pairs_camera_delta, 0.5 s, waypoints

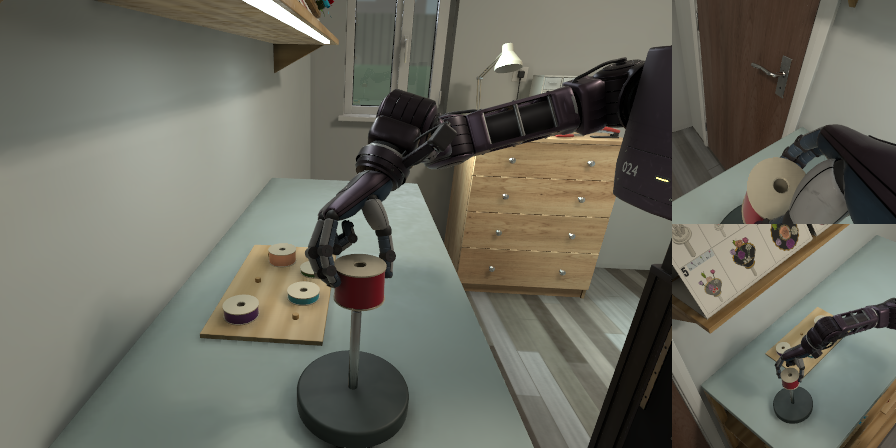R 24 54 441, 13 99 -6, -94 10 -34, 50, tips 13 6 105, 20 69 105, 5 69 105, -8 36 47, -18 35 43. Base. Camera 397, 2 -93 -37

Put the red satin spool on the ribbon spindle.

position x=-1 y=+31 z=+13 rotation rx=+0.2 ry=-0.5 rz=+0.4 grip=-15 thumb thumb_x=+1 thumb_y=+20 thumb_z=-2 index index_x=-1 index_y=-10 index_z=-1 middle middle_x=+1 middle_y=-10 middle_z=-2 ring ring_x=+0 ring_y=+0 ring_z=+0 little little_x=+1 little_y=-1 little_z=+0 | base forward=+0 left=+0 turn_left=+0.0
